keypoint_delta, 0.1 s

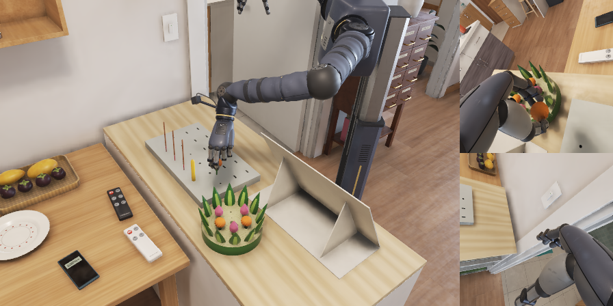R 109 504 1663, 0 100 0, -100 0 6, 96, tips 15 -12 123, 21 106 124, 4 106 125, -13 107 122, -28 104 102. L -32 780 991, 0 100 1, 19 -1 98, 28, tips 14 -25 124, 24 -67 125, 6 -67 125, -10 -41 62, -21 -40 56. Base. Camera 959, 1 60 80, 100 -2 0

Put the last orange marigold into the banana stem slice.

R500500500 L517504467490500485514500514t500495499i499502499m500502500r500500500l501501500 B500500500
